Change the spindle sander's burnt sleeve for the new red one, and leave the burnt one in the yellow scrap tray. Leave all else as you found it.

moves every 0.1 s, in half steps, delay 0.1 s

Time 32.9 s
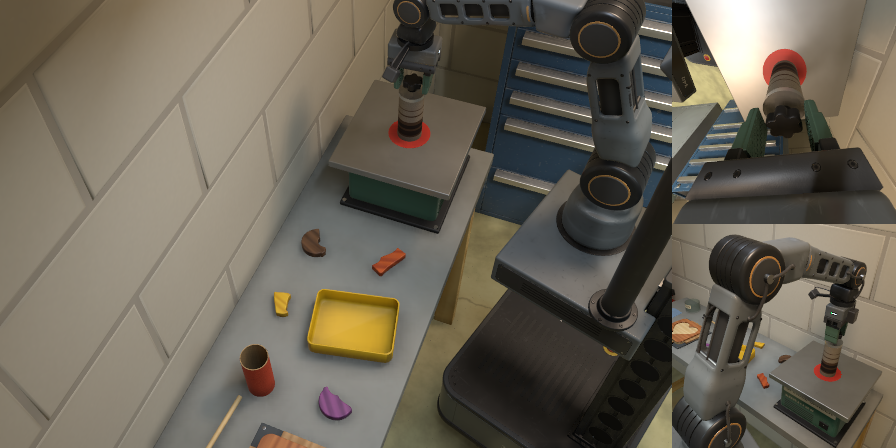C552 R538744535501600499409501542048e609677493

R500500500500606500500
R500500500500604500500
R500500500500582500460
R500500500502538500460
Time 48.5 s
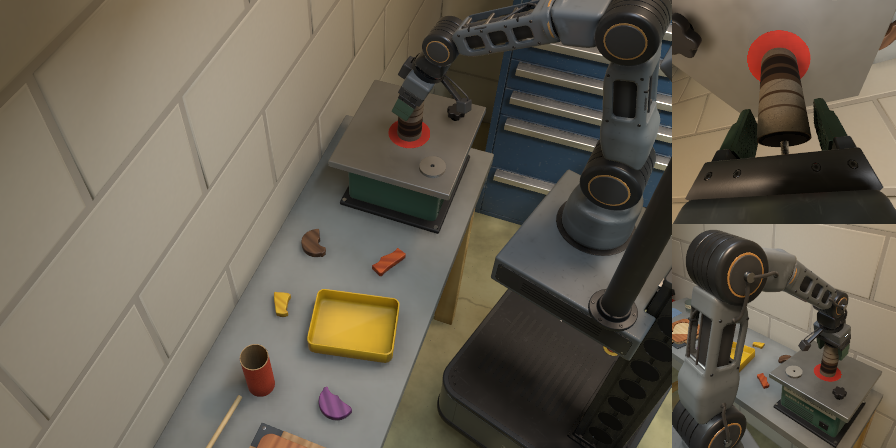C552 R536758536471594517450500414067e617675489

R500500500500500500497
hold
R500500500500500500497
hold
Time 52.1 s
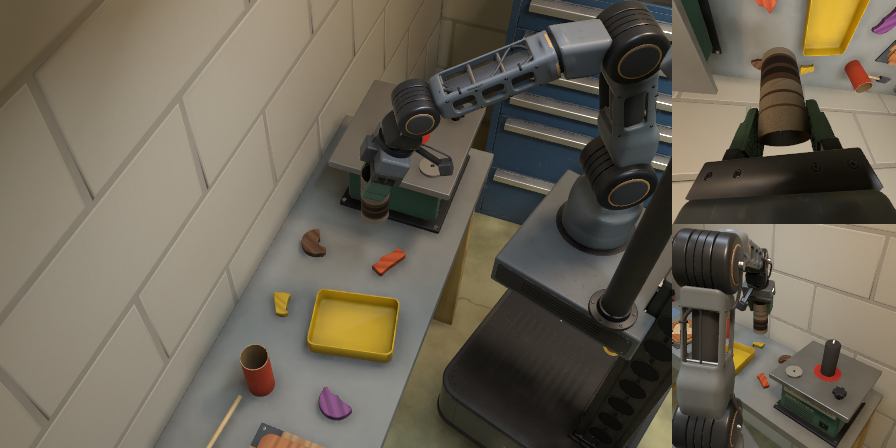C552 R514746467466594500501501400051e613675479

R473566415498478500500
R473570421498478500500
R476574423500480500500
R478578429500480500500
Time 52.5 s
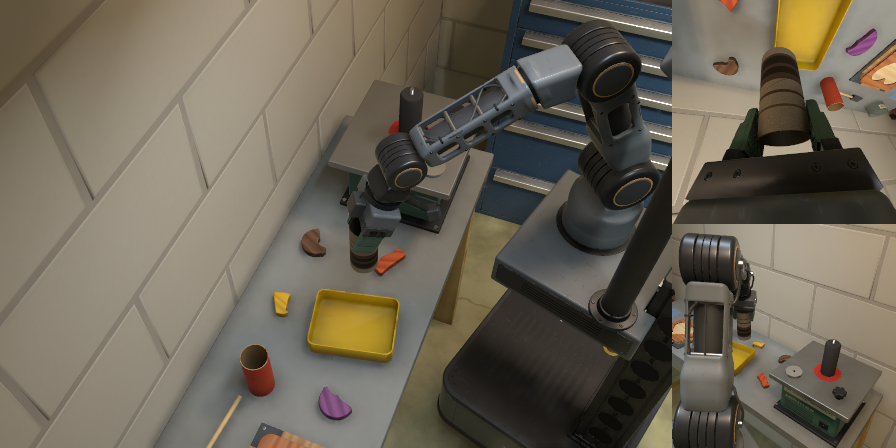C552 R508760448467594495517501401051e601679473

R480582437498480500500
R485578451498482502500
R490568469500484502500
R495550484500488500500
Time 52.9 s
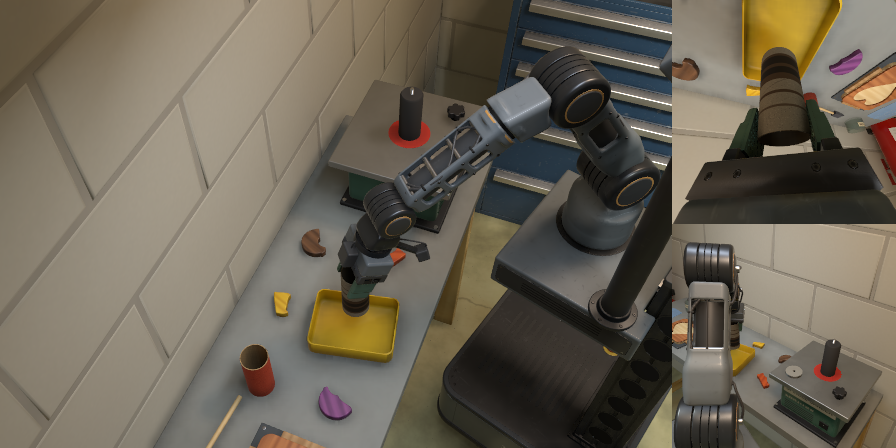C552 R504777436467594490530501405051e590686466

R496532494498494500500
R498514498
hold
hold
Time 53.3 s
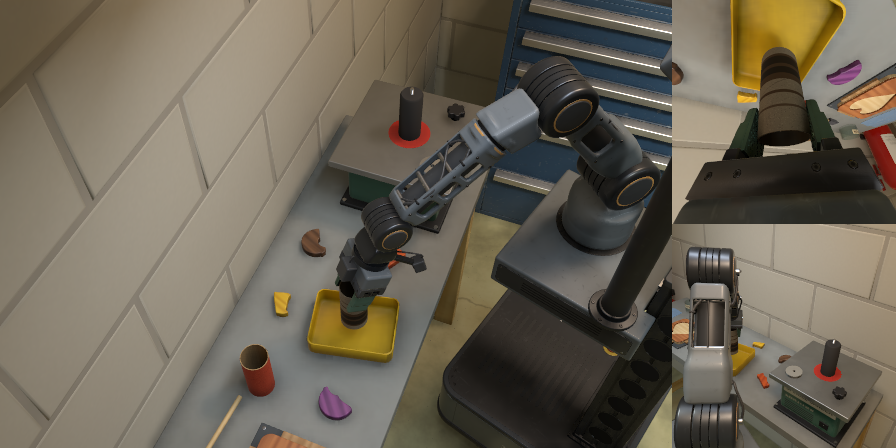C552 R503783434468594488534500406051e586689465

hold
R500508500
R500520500
R500536500
R500546500
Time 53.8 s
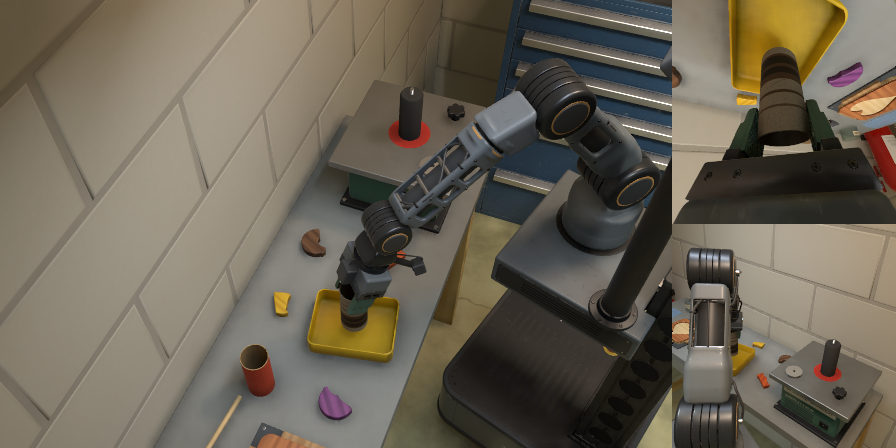C552 R503786434468594488534500406051e585690464

R500542500
R500532500
R500522500
R500514502
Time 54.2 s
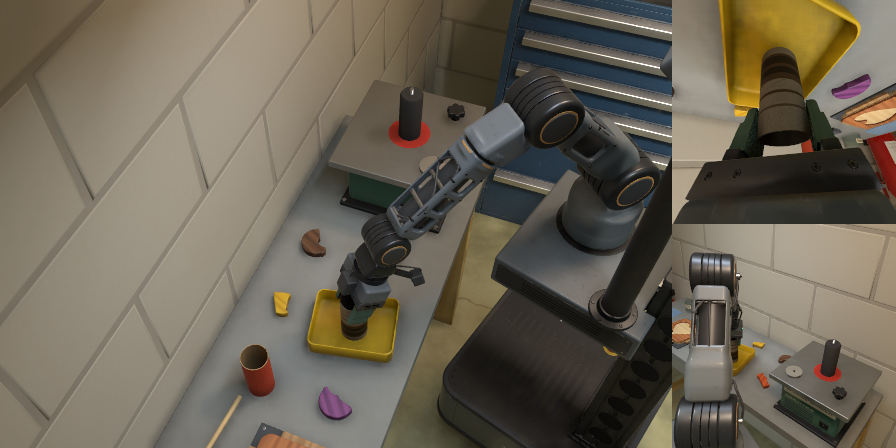C552 R503795434468594488534500406051e581693463

R500506502
hold
hold
R500500500500500500519
hold
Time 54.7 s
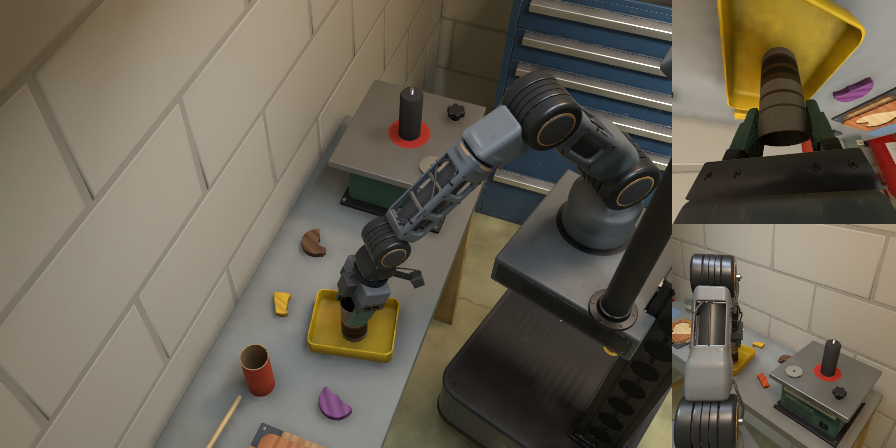C552 R503796434468594488534500406051e580694462

hold
hold
hold
hold
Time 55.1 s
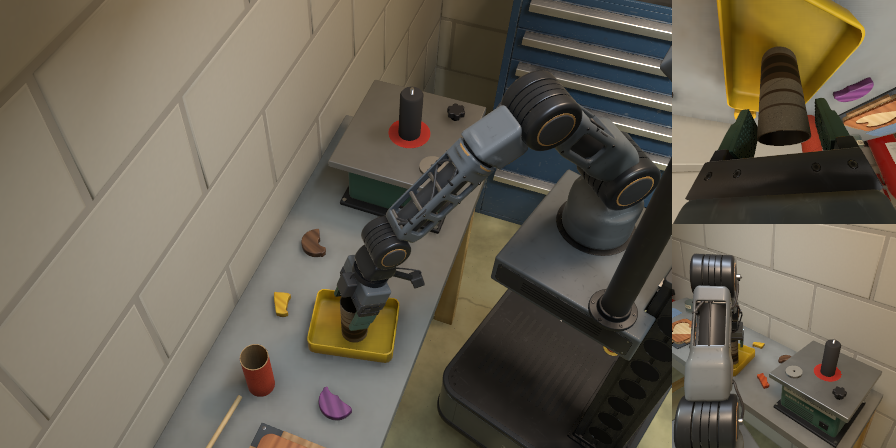C552 R503796434468594488534500406070e580694462

R502494500
R506486502
R510472503
R514458505
R516450505
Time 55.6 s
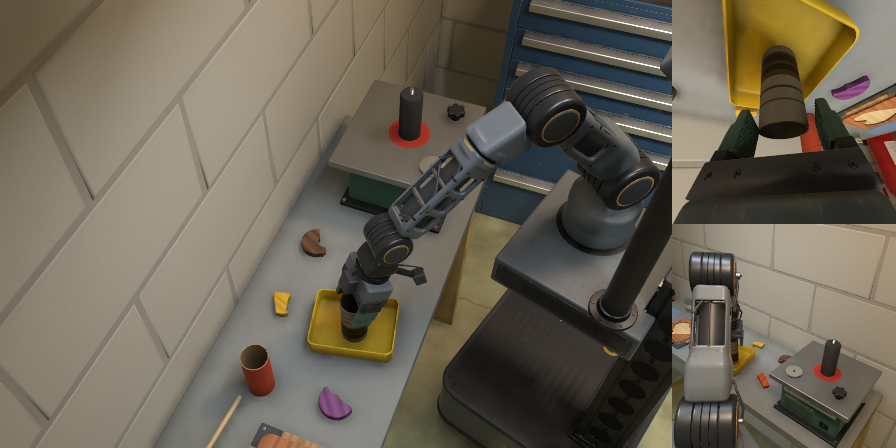C552 R505793435468594488534500406070e582692463

R512452503500498502500
R496460494498498504500
R471466480496498506500
R446472465497498510500
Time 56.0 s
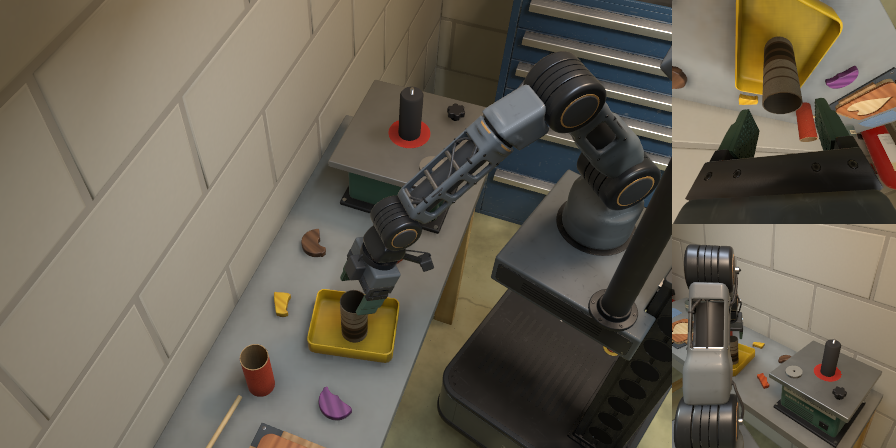C552 R506783435466593487535500406070e588687465

R429480454495496514500
R419486449493496516500
R415492445493496516500
R413500445493494516500
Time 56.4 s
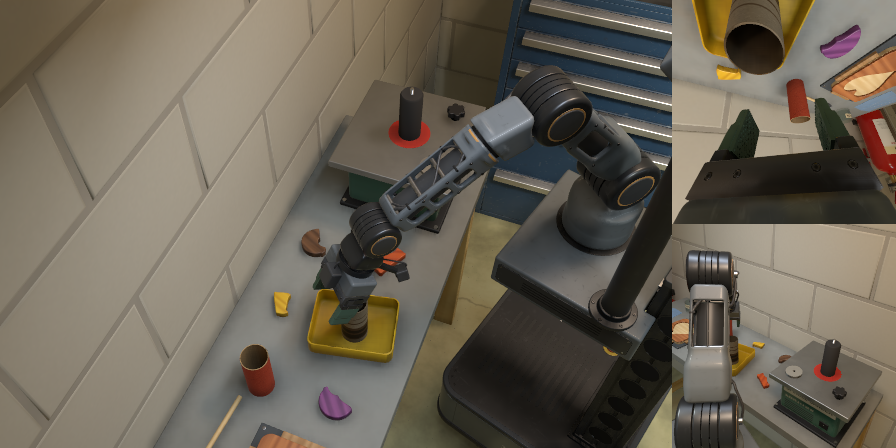C552 R492778425458589483537500407070e582693462

R415506447493494516500
R423512454493496516500
R436520464493498514500
R454522475495498510500
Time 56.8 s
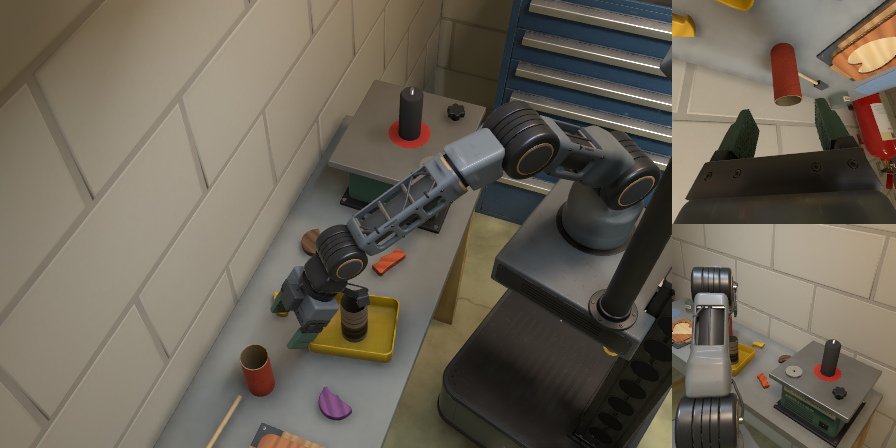C552 R473779414449583477541500409070e571706456

R473518484496498508500
R486510493
hold
hold
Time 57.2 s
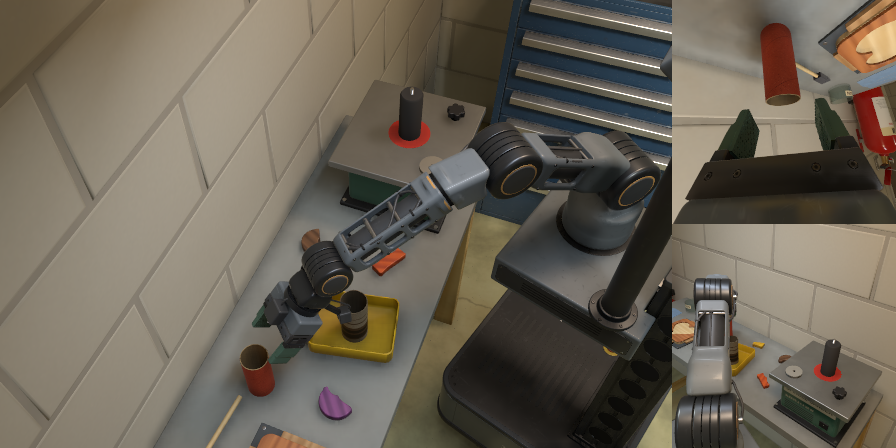C552 R466783410444579474542500409070e567714454

R502500500
hold
R498504498
R492512496
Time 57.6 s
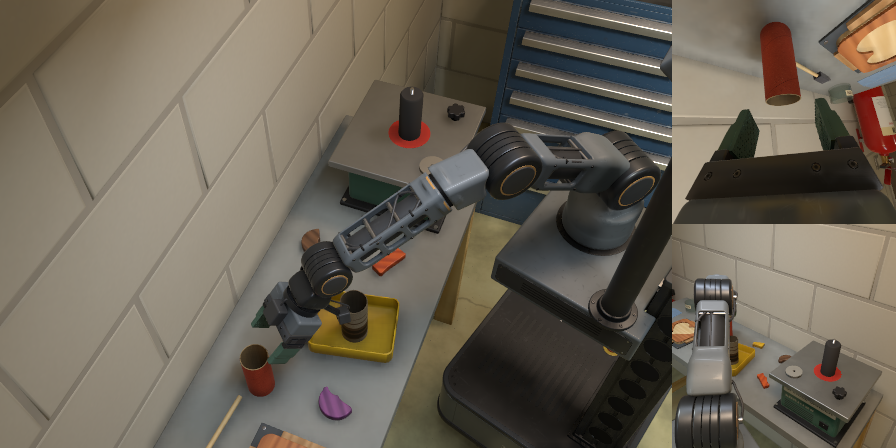C552 R466783410444579474542500409070e567714454

R482526493
R473538490
R469544490500500500497
R469544488
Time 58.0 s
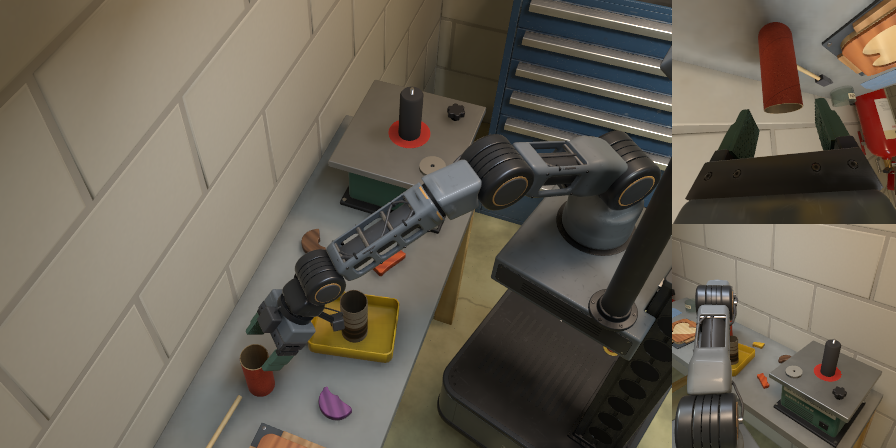C552 R462788408444579474542500409070e564721453

R473536488
R481526491
R490516495
hold
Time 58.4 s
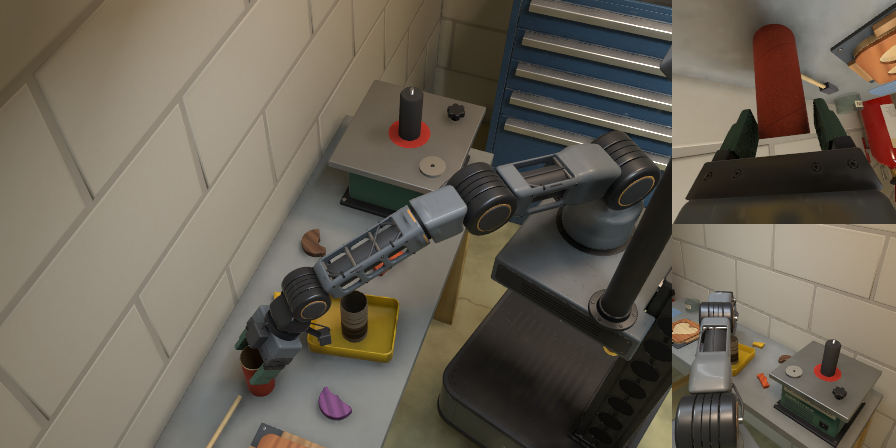C552 R456796406444579474542500409067e560735451

hold
hold
hold
hold
hold
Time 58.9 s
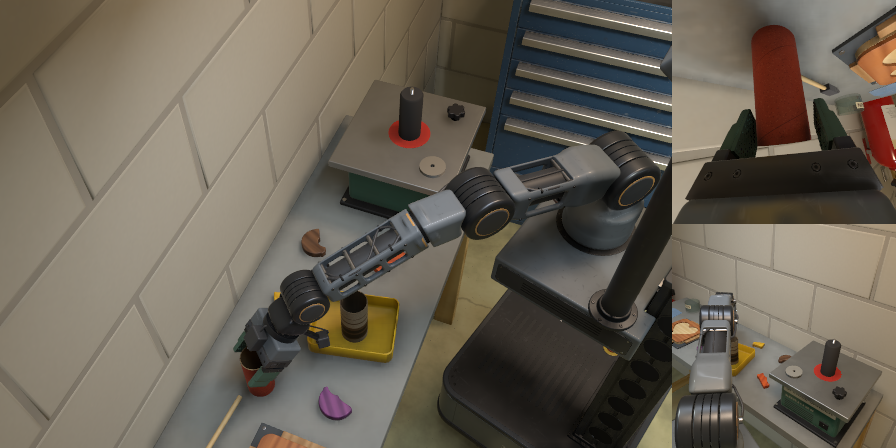C552 R456797406444579474542500409067e559736451

R500500500500500500497
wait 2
R500498502500500500497
hold
R500500500500500500497
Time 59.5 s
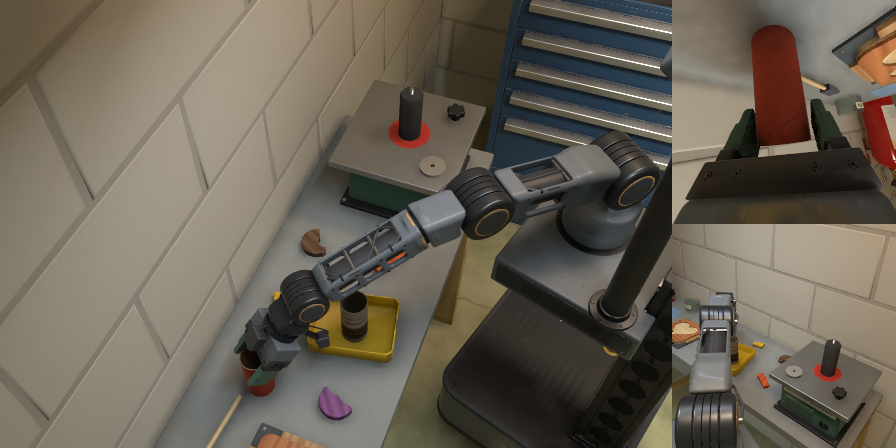C552 R456797406444579474542500409061e559736451

hold
R500500500500500500497
hold
R500500500500500500497
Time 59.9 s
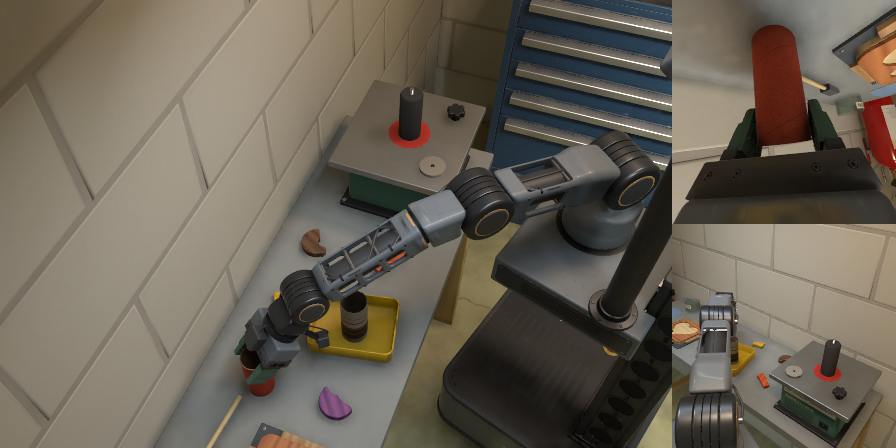C552 R456797406444579474542500409055e559736451

hold
R502500500500500500497
hold
R500500500500500500497
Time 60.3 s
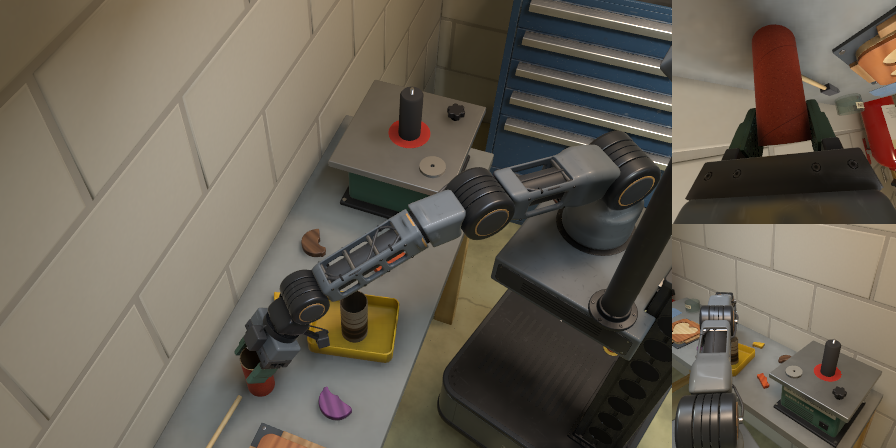C552 R456797406444579474542500409052e559736451

R500494500
R500484500500500500497
R500468500
R500454502
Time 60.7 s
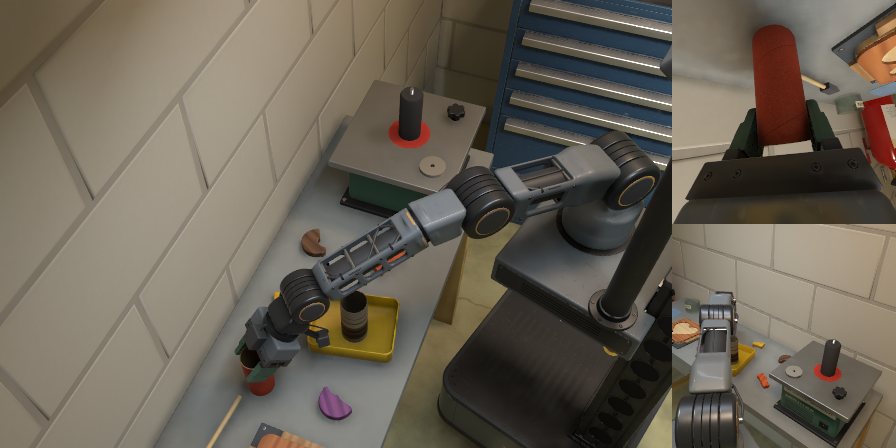C552 R456796406444579474542500409051e559735451

R505448510500502500500
R511450521500506500500
R522450537500510500500
R533444554500514500500
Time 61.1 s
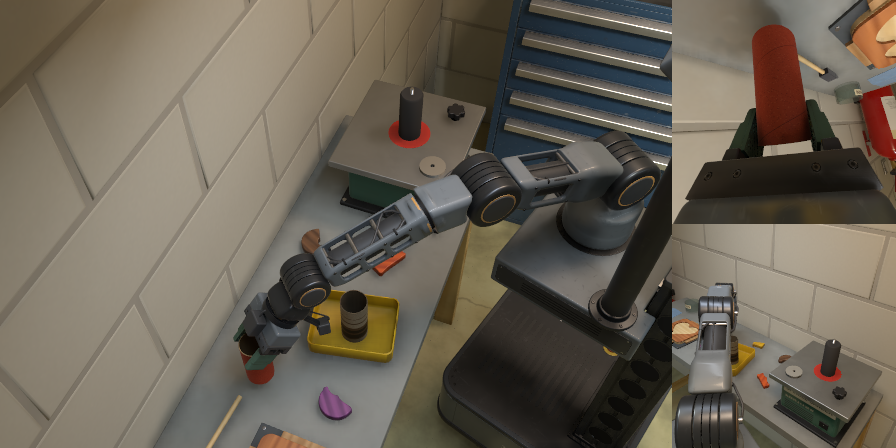C552 R457785408444579475540500408051e561727452

R540440570500516500500
R543442578500516500500
R545446578500516500497
R547446579500518498500
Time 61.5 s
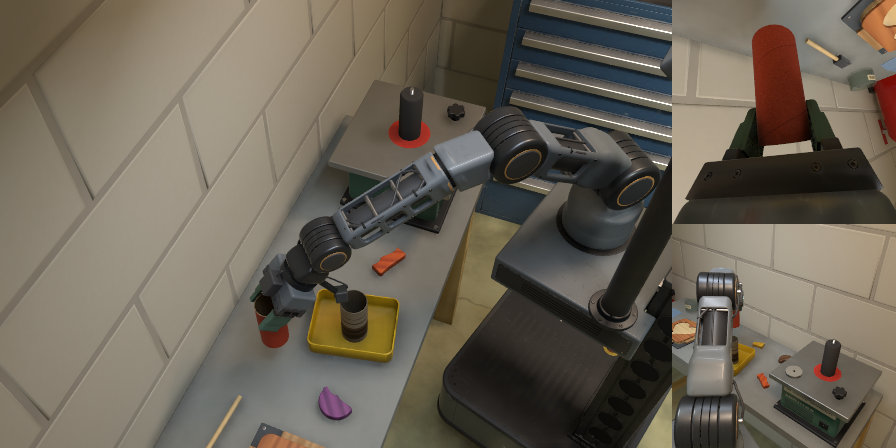C552 R465773422441579482529500404051e570706459

R547446581500518498500
R547450581502518500500
R549450581502518500500
R547450583500518498500
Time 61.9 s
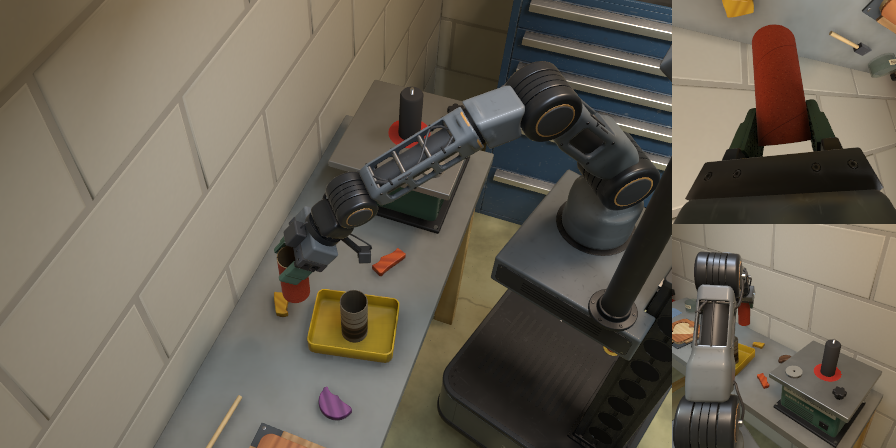C552 R476761440439578490517500401051e582691467

R547452583500518498500
R547452583500518500500
R547452583502518500500
R549454583502518498500
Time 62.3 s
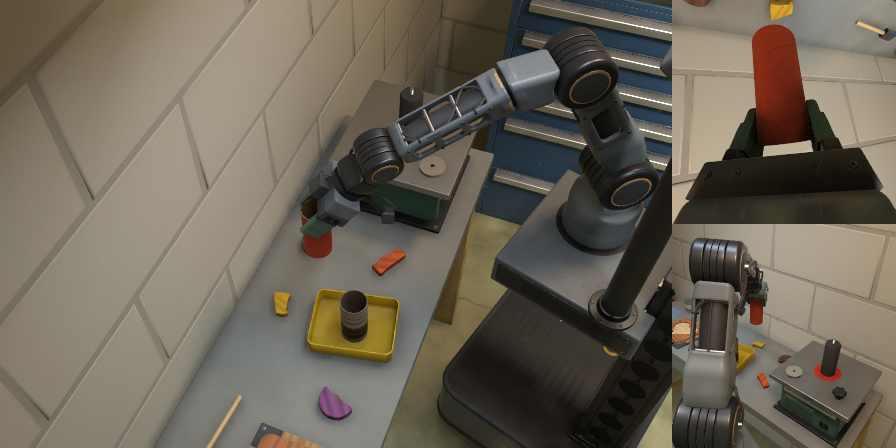C552 R487750458438578498503500400051e596681474

R549454583500518498500
R549454585500516500500
R549456585500516500500
R549456585500518500500
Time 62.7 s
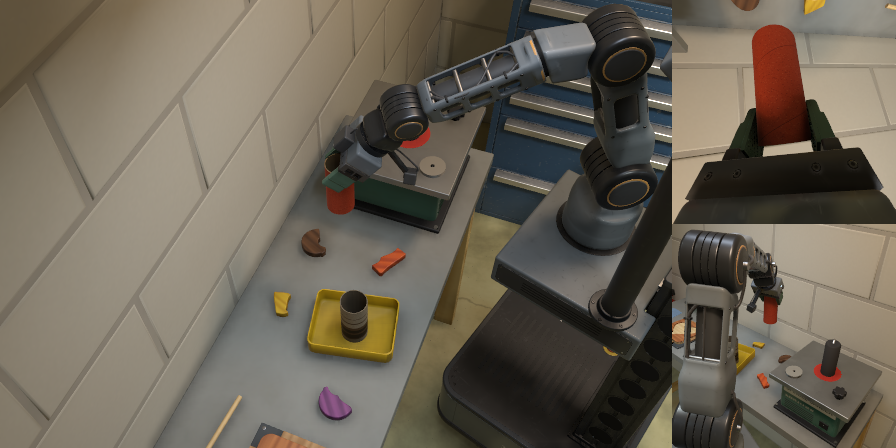C552 R498740476439579506490500400051e609676479

R549458587502518498500
R549460585502518498500
R549458587500518500500
R551460587500518500500
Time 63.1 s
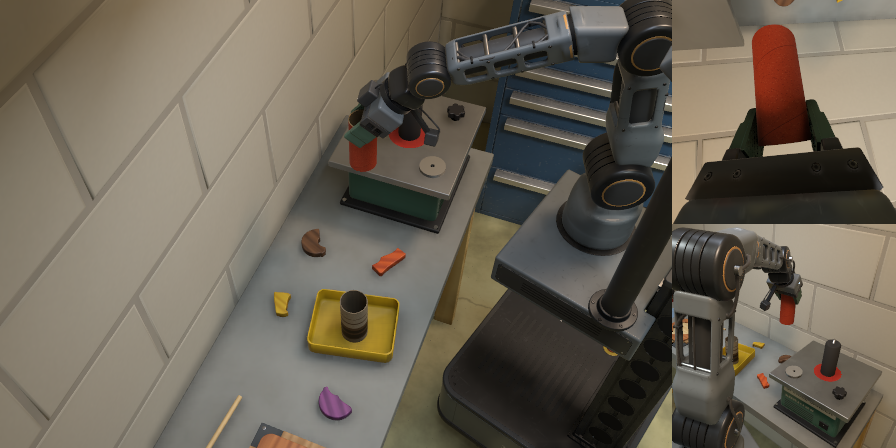C552 R509731495440579514477500403051e622674482

R551462589500518500500
R551464589502518500500
R553468589502518498500
R553472589500518498500
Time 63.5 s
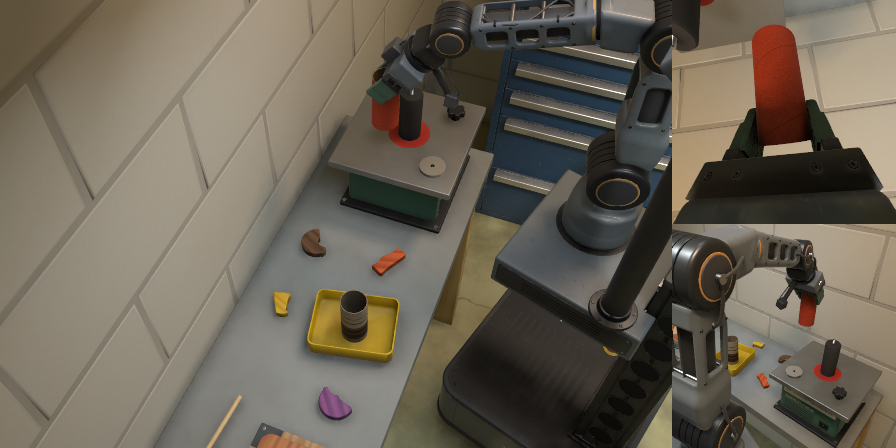C552 R521723514442579522465500406051e631673481

R549480587500518500500
R545492578500516500500
R533510558502512500500
R518530535502508500500
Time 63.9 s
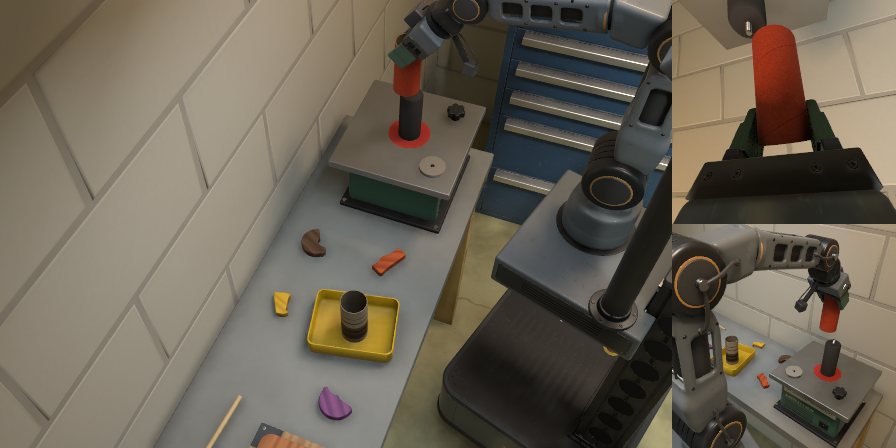C552 R532719532445579528453499412051e634673479

R507536516
R502530506
R500518502500502500500
R500508500
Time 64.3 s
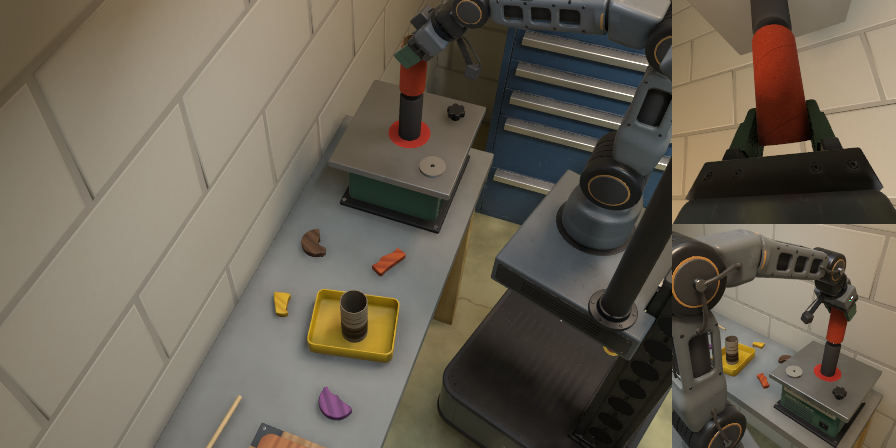C552 R534725537446579531450500413051e634673479

hold
R500500500
hold
R500502500498500498500
R500504500496500496500
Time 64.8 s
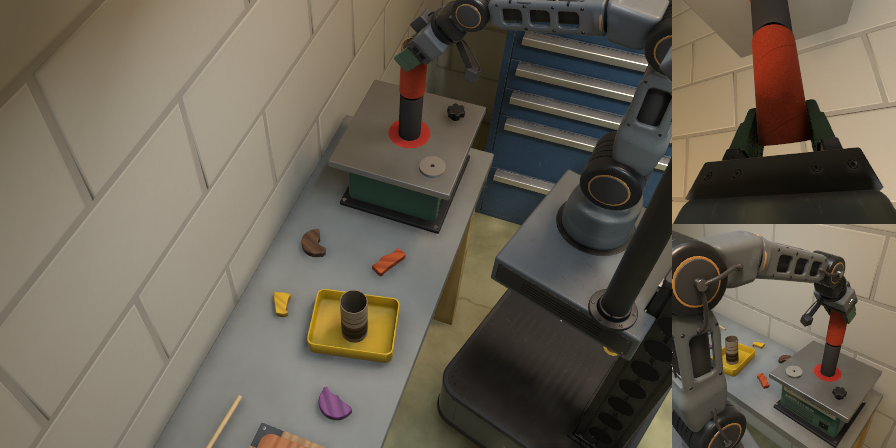C552 R534726537447579531449500414051e633673479

R500504502496500496500
R500506502496500496500
R500506500496500496500
R498508500
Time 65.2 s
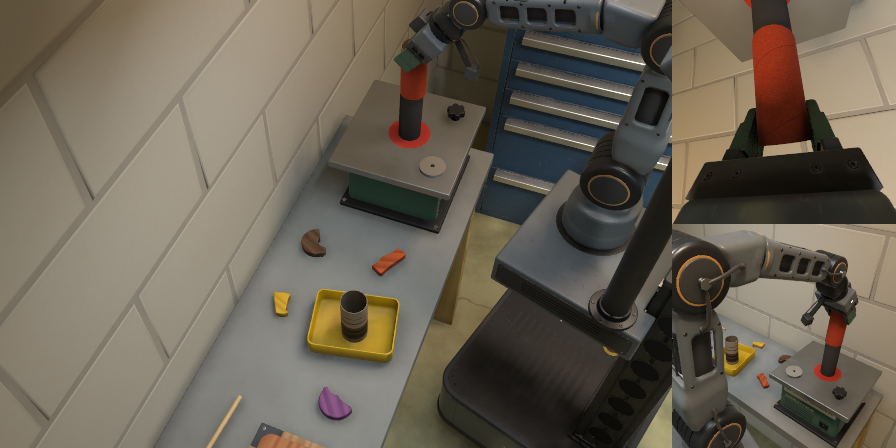C552 R534727537449581529449499414051e632673480

R500508500
R500510500
R500510500
R500512498
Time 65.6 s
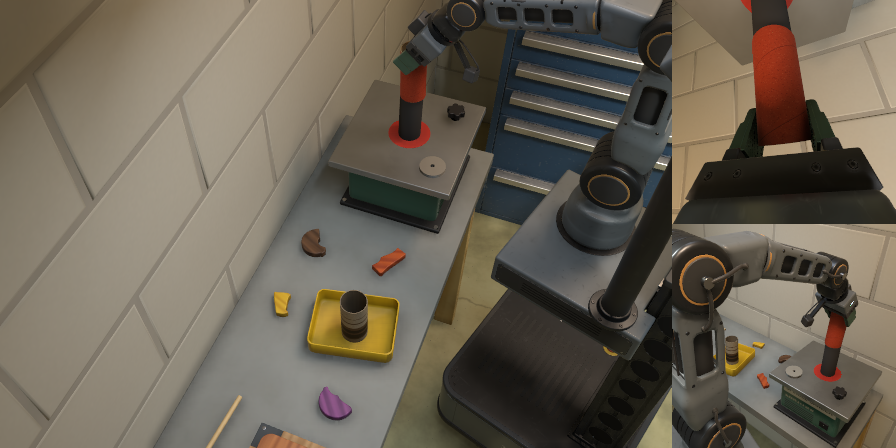C552 R534729537449582528449498414051e631673480

R502508498
hold
hold
R500508500
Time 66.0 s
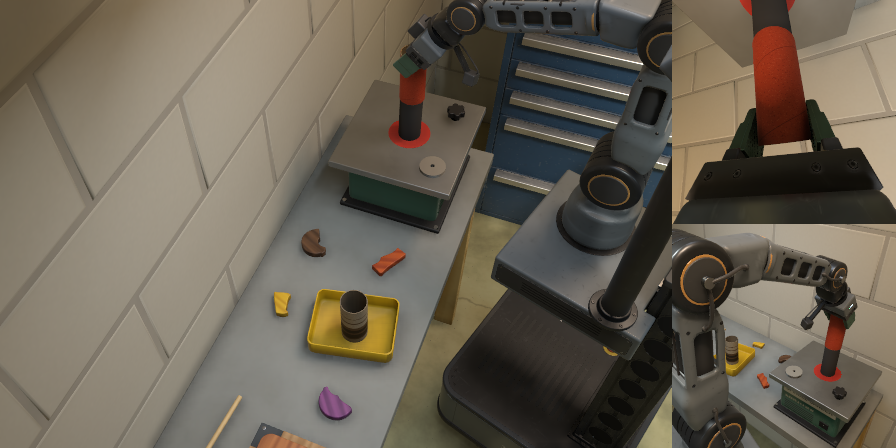C552 R534731537449582528449499414051e631673480

R500520500
R500538500
R500552500
R500560500
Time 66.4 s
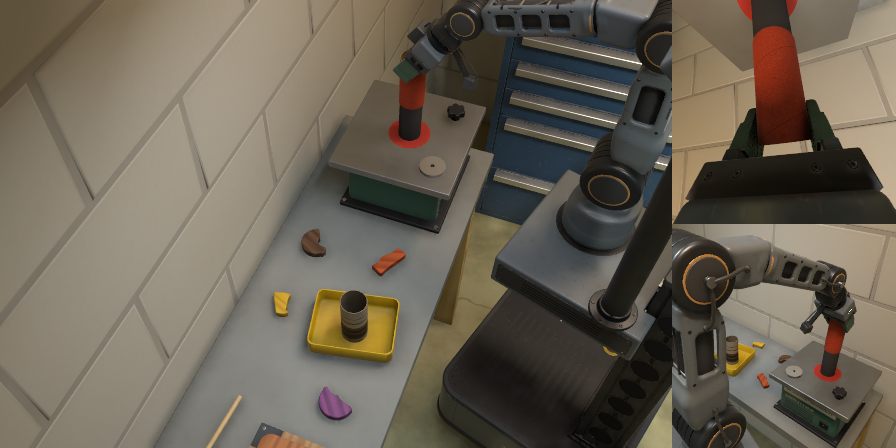C552 R534735537450582528449498414051e630673481

R500564500
R500566498
R500560500
R500544500
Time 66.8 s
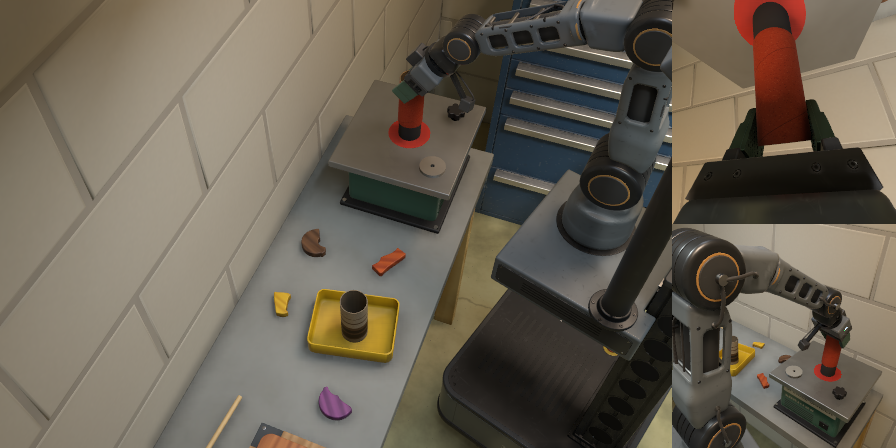C552 R534749537450582528449499414051e626673483

R500530500
R500520500
R500514500
hold
